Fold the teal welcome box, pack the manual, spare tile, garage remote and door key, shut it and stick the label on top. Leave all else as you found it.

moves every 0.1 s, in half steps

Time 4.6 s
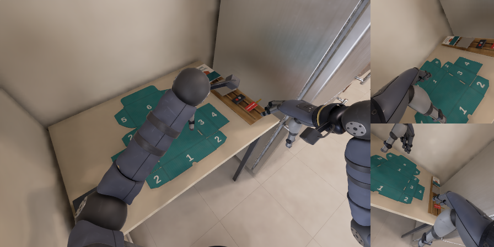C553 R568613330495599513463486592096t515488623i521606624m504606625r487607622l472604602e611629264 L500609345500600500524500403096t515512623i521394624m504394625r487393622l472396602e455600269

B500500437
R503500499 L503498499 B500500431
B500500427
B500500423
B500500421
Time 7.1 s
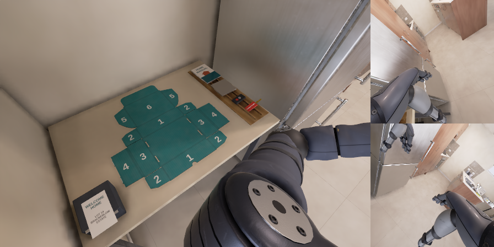C553 R665612238509599511562486577096t515488623i521606624m504606625r487607622l472604602e627629166 L644609305500600500427500432096t515512623i521394624m504394625r487393622l472396602e559600307

B509500522
R501502504 L501502504 B512500530
B515500537
B518501545
B521501552
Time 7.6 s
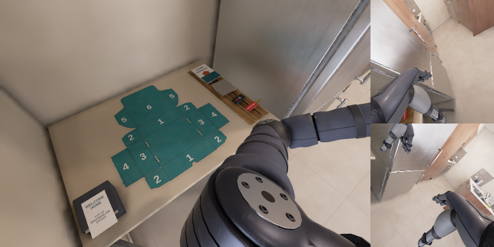C553 R664613261507599512551486585096t515488623i521606624m504606625r487607622l472604602e636629182 L635609324500600500437500422096t515512623i521394624m504394625r487393622l472396602e551600314

L497500501 B524501557
R499500504 B526501562
B528502569
B530502574
L497500503 B532502576
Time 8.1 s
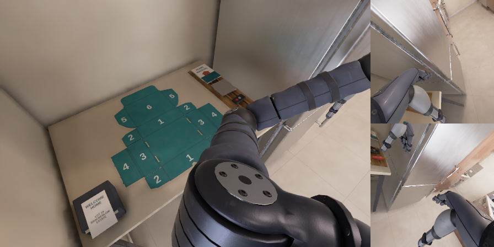C553 R655613302504599513528486595096t515488623i521606624m504606625r487607622l472604602e647629217 L611609356500600500458500409096t515512623i521394624m504394625r487393622l472396602e532600325

B533502578
B534503582
R498500499 B535503584
B535503583
B534503582
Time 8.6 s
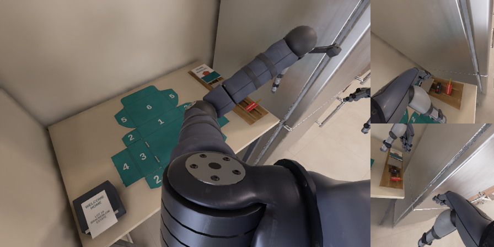C553 R630613348500599514498486599096t515488623i521606624m504606625r487607622l472604602e648629264 L571609386500600500488500401096t515512623i521394624m504394625r487393622l472396602e507600332

B534503582
B533503579
B532503576
B531503573
B529502569
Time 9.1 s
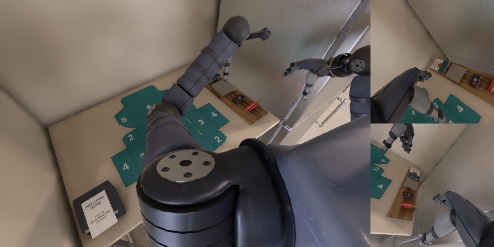C553 R594613382496599513469486594096t515488623i521606624m504606625r487607622l472604602e636629308 L527609401500600500518500402096t515512623i521394624m504394625r487393622l472396602e481600330

B527502563
B525502558
B522502553
B519502546
L503498499 B516501539
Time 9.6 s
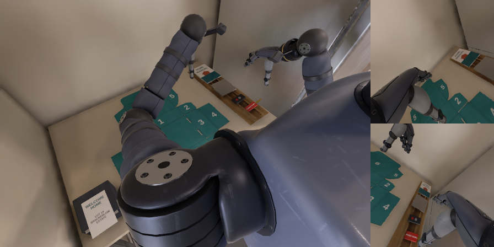C553 R567613398494599512452487587096t515488623i521606624m504606625r487607622l472604602e619629336 L497609404500600500536500407096t515512623i521394624m504394625r487393622l472396602e463600325

R503498497 B513501531
B510501524
B507501517
R503500499 L504500499 B503501508
B500501507
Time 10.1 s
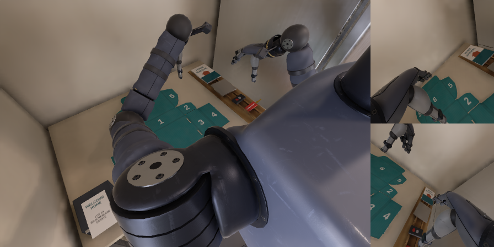C553 R555613403493599511446487583096t515488623i521606624m504606625r487607622l472604602e612629345 L486609404500600500543500410096t515512623i521394624m504394625r487393622l472396602e457600323

B499501516
L501498498 B500501530
L494500498 B500501543
R494500500 B500501554
R494498500 L494500498 B500501563
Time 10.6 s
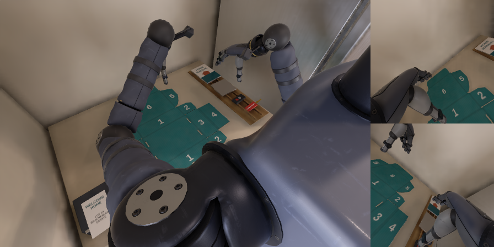C553 R536613402491599510434486574096t515488623i521606624m504606625r487607622l472604602e603629352 L467609393500600500555500417096t515512623i521394624m504394625r487393622l472396602e452600311

B500501569
B500501573
L501500498 B499501575
B499501575
B499501573
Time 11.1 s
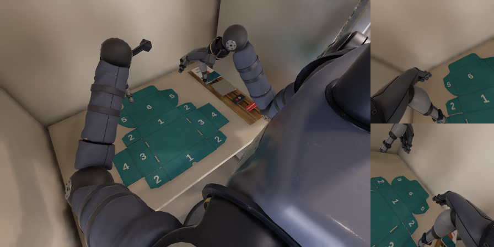C553 R501613393489599507417486553096t515488623i521606624m504606625r487607622l472604602e579629363 L437609365500600500576500435096t515512623i521394624m504394625r487393622l472396602e444600282

B500501568
B500501560
B499501549
L501500503 B499501538
R504500501 B499501526
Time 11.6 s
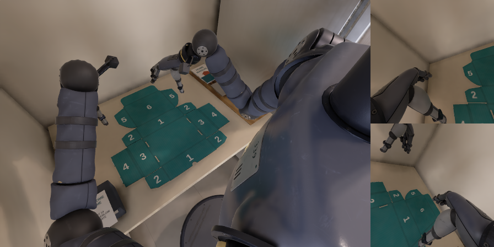C553 R478613381487599505408486536096t515488623i521606624m504606625r487607622l472604602e559629367 L421609342500600500587500451096t515512623i521394624m504394625r487393622l472396602e444600260

R504500501 B499501513
R503500503 L503500503 B495501498
R503500503 B485501485
B471502472
L510494501 B459502466
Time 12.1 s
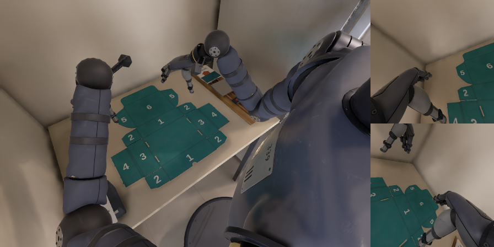C553 R489613383488599505410487541096t515488623i521606624m504606625r487607622l472604602e569629363 L429610346501600500584499446096t515512623i521394624m504394625r487393622l472396602e449600262

R513494494 B450502460
L506494494 B443502452
R501498498 B438503445
L500500500 B438503443
B441502445
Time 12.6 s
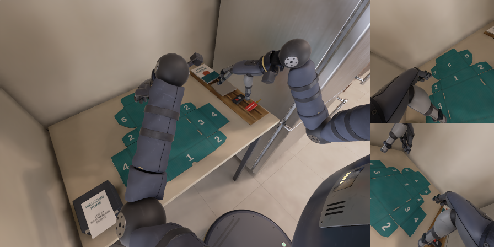C553 R546613373489599508422486561096t515488623i521606624m504606625r487607622l472604602e613629339 L479609352500600500569500428096t515512623i521394624m504394625r487393622l472396602e475600266

B446502450
B454501456
B465500467
R493502502 L493502502 B477499481
B490499493
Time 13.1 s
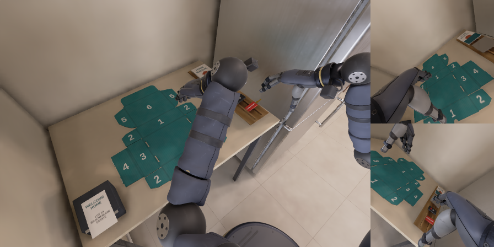C553 R576612361490599510431486571096t515488623i521606624m504606625r487607622l472604602e641629316 L507608349500600500559500419096t515512623i521394624m504394625r487393622l472396602e493600265

L491504501
R492502504
hold
hold
hold
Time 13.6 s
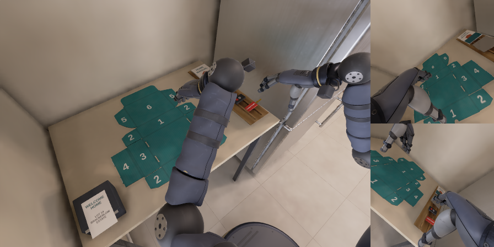C553 R575613361490599510431486571096t515488623i521606624m504606625r487607622l472604602e641629316 L506609349500600500559500419096t515512623i521394624m504394625r487393622l472396602e493600264

hold
L497502501
hold
hold
B500500500
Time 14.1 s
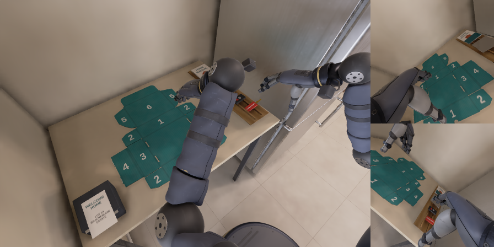C553 R575613362491599510431486571096t515488623i521606624m504606625r487607622l472604602e642629316 L506609349500600500559500419096t515512623i521394624m504394625r487393622l472396602e493600264

L492500499
L465506503496502499500
L426516507494504498500e489502488
L389524506492508498500e485504482
L358534496492510498500e478502476
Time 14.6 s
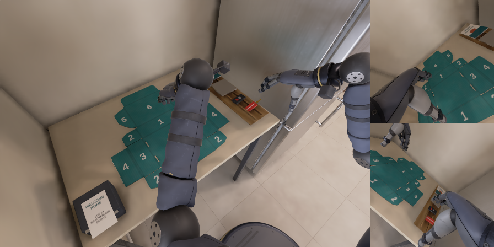C553 R575613362490599510431486571096t515488623i521606624m504606625r487607622l472604602e642629316 L492612350501600496556496417096t515512623i521394624m504394625r487393622l472396602e491600262

L335540484493510496500e472500470
L323548468495510496500e471500465
L324554453499510497500e472502463
L337556445503510499500e476502465
L360552439504508501500e479502468
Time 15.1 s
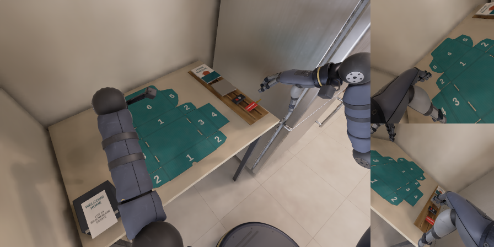C553 R575613362490599510431486571096t515488623i521606624m504606625r487607622l472604602e642629316 L443626340504600492547491412096t515512623i521394624m504394625r487393622l472396602e484600254

L390542445e481500473
L426532457503502503500e487502481
L459518476
L486506491
L499500497500500500500
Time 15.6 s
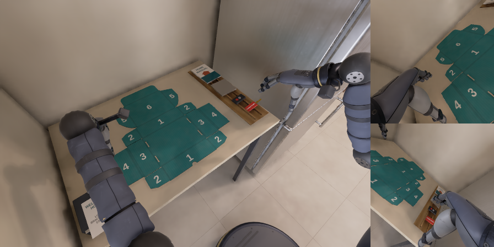C553 R575613361490599510431486571096t515488623i521606624m504606625r487607622l472604602e642629315 L429632333503600494546493411096t515512623i521394624m504394625r487393622l472396602e481599250

hold
hold
R500502500 L500502500
R500512500e500512500 L500512500e500514500
R500526500e499528502 L502526501e500530500
R500542500e500540500 L502542501e502542501
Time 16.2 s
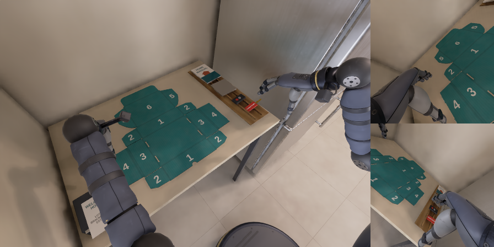C553 R575616361490599510431486571096t515488623i521606624m504606625r487607622l472604602e642632315 L430635332503600494546493411096t515512623i521394624m504394625r487393622l472396602e481603250

R500552500e504546493 L499552502e502546501
R500552500e504546493 L500552500e503546499
R500544500e501544496 L500544500e501544498
R500538500e499542502 L500538500e500542500
R500540500e500542500 L500540500e500542500
